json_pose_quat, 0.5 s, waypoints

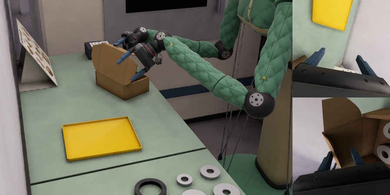R 763 -168 192, 69 71 -13, -11 -7 -99, 55. L 752 122 206, 81 13 -58, 57 9 82, 99. Base. Camera 928 1638 875, -15 -87 -47, -99 17 1
{"right": {"position": [0.763, -0.168, 0.192], "rotation": [0.616, -0.691, 0.293, -0.239], "gripper": 0.055}, "left": {"position": [0.752, 0.122, 0.206], "rotation": [0.299, 0.576, 0.675, 0.351], "gripper": 0.099}, "base": [0.000, 0.000, 0.000]}

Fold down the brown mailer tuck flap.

{"right": {"position": [0.775, -0.160, 0.208], "rotation": [0.581, -0.723, 0.311, -0.207], "gripper": 0.070}, "left": {"position": [0.751, 0.122, 0.207]}}
